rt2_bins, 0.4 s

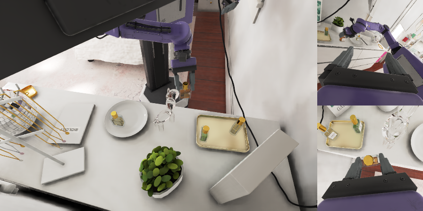R 573 -235 119, 52 -24 -82, -43 -90 -1, 52. L 348 107 291, 9 -99 -7, -93 -11 35, 94. Camera 918 -541 619, -53 27 -80, 53 85 -7

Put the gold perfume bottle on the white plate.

0 96 66 127 128 127 82 137 128 128 128 128 128 128 0
